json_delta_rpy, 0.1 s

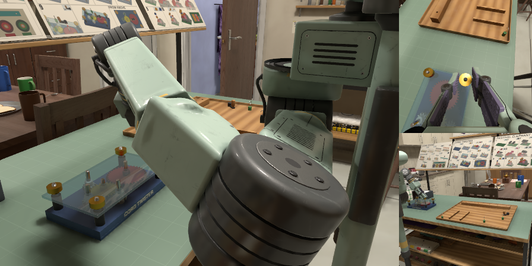R 515 36 125, 15 -55 -82, -97 -26 -1, 27. Base. Camera 127 559 384, 44 -82 -36, -88 -47 0

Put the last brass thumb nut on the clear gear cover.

{"arm": {"position": {"x": -0.2, "y": 0.6, "z": -0.7}, "grip": 0.15}}
